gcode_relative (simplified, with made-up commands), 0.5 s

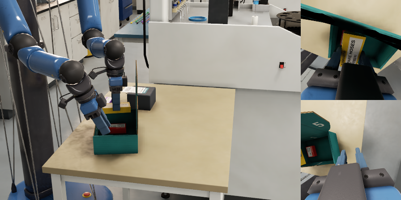R 665 -157 160, 18 39 -91, 74 -66 -14, 29. L 477 47 128, -1 -1 -100, 80 -60 0, 54. Base. Camera 1661 -925 746, -66 65 -37, 70 71 -1

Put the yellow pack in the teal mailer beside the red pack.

T2 G91 G1 X35.4 Y-28.1 Z-23.2 A0.5 B-0.1 C-4.5 S49.0
